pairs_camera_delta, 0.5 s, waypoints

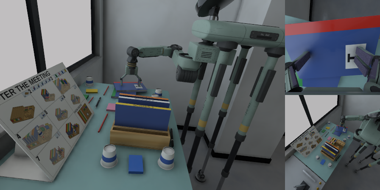R -91 -71 1238, -10 91 41, 98 2 21, 116. Base. Camera 1269, 10 -91 -41

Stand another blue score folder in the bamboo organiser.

position x=+0 y=-2 z=+11 rotation rx=-1.6 ry=+13.7 rz=+6.3 grip=-1 | base forward=+0 left=+0 turn_left=+0.0
